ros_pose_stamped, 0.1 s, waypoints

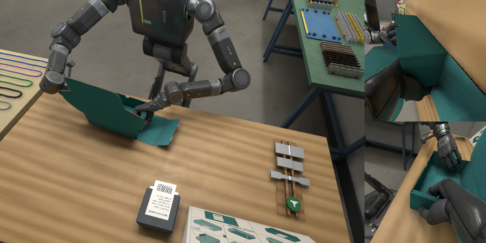R 432 -117 34, -45 2 -89, -2 100 3, 6, tips 16 38 122, 21 58 124, 5 59 124, -12 61 121, -28 60 109. L 493 113 23, 72 0 -69, 0 100 0, 0, tips 16 -40 124, 21 -53 125, 4 -53 125, -13 -52 121, -27 -50 109. Base. Camera 884 427 762, -55 -17 -82, -36 93 5
right_pose: {position: {x: 0.4322, y: -0.1174, z: 0.0337}, orientation: {x: 0.014, y: -0.973, z: -0.014, w: 0.231}}
right_gripper: {position: 0.0064}
right_thumb: {thumb_x: 0.0162, thumb_y: 0.0375, thumb_z: 0.1223}
right_index: {index_x: 0.0206, index_y: 0.0584, index_z: 0.1238}
right_middle: {middle_x: 0.0048, middle_y: 0.0594, middle_z: 0.1239}
right_ring: {ring_x: -0.0124, ring_y: 0.0606, ring_z: 0.1206}
right_little: {little_x: -0.0276, little_y: 0.0595, little_z: 0.1086}
left_pose: {position: {x: 0.4926, y: 0.1127, z: 0.0229}, orientation: {x: 0.003, y: 0.919, z: 0.000, w: 0.394}}
left_gripper: {position: 0.0000}
left_thumb: {thumb_x: 0.0157, thumb_y: -0.0396, thumb_z: 0.1236}
left_index: {index_x: 0.0213, index_y: -0.0533, index_z: 0.1252}
left_middle: {middle_x: 0.0045, middle_y: -0.0526, middle_z: 0.1249}
left_ring: {ring_x: -0.0125, ring_y: -0.0524, ring_z: 0.1210}
left_little: {little_x: -0.0267, little_y: -0.0503, little_z: 0.1086}
base: {forward: 0.0000, left: 0.0000, turn_left: 0.000}

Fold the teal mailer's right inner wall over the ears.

right_pose: {position: {x: 0.4319, y: -0.1174, z: 0.0224}, orientation: {x: 0.007, y: -0.968, z: -0.018, w: 0.250}}
right_gripper: {position: 0.0000}
right_thumb: {thumb_x: 0.0178, thumb_y: 0.0593, thumb_z: 0.1133}
right_index: {index_x: 0.0206, index_y: 0.0479, index_z: 0.1200}
right_middle: {middle_x: 0.0047, middle_y: 0.0549, middle_z: 0.1221}
right_ring: {ring_x: -0.0125, ring_y: 0.0598, ring_z: 0.1203}
right_little: {little_x: -0.0268, little_y: 0.0600, little_z: 0.1087}
left_pose: {position: {x: 0.4927, y: 0.1126, z: 0.0168}, orientation: {x: 0.006, y: 0.918, z: -0.001, w: 0.398}}
left_thumb: {thumb_x: 0.0175, thumb_y: -0.0512, thumb_z: 0.1196}
left_index: {index_x: 0.0206, index_y: -0.0475, index_z: 0.1231}
left_middle: {middle_x: 0.0038, middle_y: -0.0511, middle_z: 0.1238}
left_little: {little_x: -0.0260, little_y: -0.0488, little_z: 0.1080}
base: {forward: 0.0003, left: -0.0003, turn_left: 0.000}
